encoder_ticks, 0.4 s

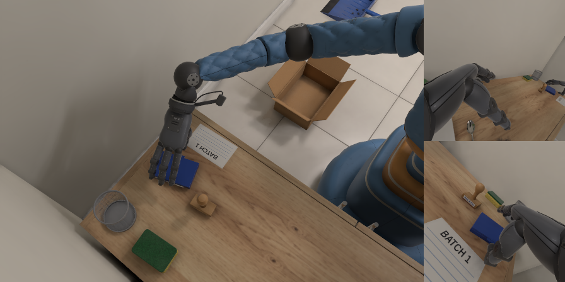R joints 28 56 7 62 87 -61 -53, 563 -608 26, 24 8 -97, 92 30 25, 96, tips 17 15 108, 32 128 111, 6 134 115, -21 132 105. L joints 44 28 -18 110 68 -68 42, 568 96 200, -8 -80 -59, -98 19 -11, 96, tips 17 13 122, 29 -106 124, 6 -107 125, -18 -107 121. Torso joints 271. Camera 790 -288 972, -31 -27 -91, -62 78 -2
2366,2682,2123,2758,3042,1353,1446,96,17,15,108,32,128,111,6,134,115,-21,132,105,2553,2366,1845,3296,2818,1280,2529,96,17,13,122,29,-106,124,6,-107,125,-18,-107,121,271

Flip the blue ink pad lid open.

2446,2666,2045,2701,2985,1338,1458,96,17,15,108,32,129,110,6,139,113,-21,138,103,2552,2366,1845,3296,2818,1280,2529,96,17,13,122,29,-106,124,6,-107,125,-18,-107,121,271
